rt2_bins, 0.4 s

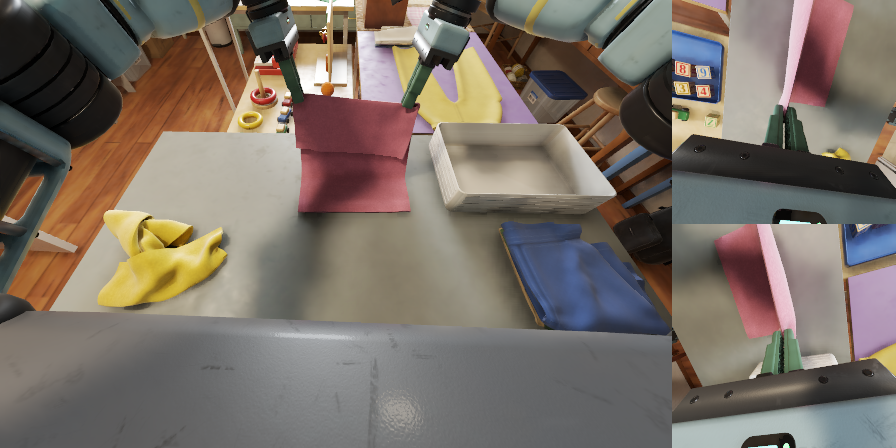R 642 -125 174, -14 23 -96, 99 0 -14, 4. L 645 94 178, -14 -24 -96, -99 0 14, 5. Base. Camera 202 2 428, 51 2 -86, 4 -100 0

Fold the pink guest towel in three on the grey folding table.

0 127 128 124 127 122 128 255 127 128 124 128 122 128 242 128 128 128
